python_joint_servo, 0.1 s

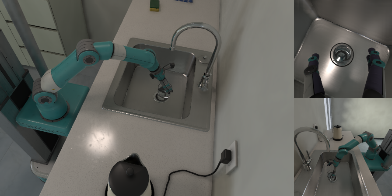R joints -27 43 72 -11 40 80, 589 265 885, 46 22 -86, 45 -90 0, 106, tips 0 -64 122, 10 63 123, -10 63 123. Torso joints 452. Camera 607 -515 1791, -8 58 -81, 98 21 5
arm.servo_j([-0.465, 0.742, 1.260, -0.187, 0.703, 1.395])
arm.gripper.move(0.106)
arm.move_thumb(0.000, -0.064, 0.122)
arm.move_index(0.010, 0.063, 0.123)
arm.move_middle(-0.010, 0.063, 0.123)
torso.move(0.452)

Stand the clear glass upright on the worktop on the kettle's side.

arm.servo_j([-0.472, 0.765, 1.251, -0.183, 0.711, 1.389])
arm.move_thumb(0.000, -0.063, 0.122)
arm.move_middle(-0.010, 0.062, 0.123)
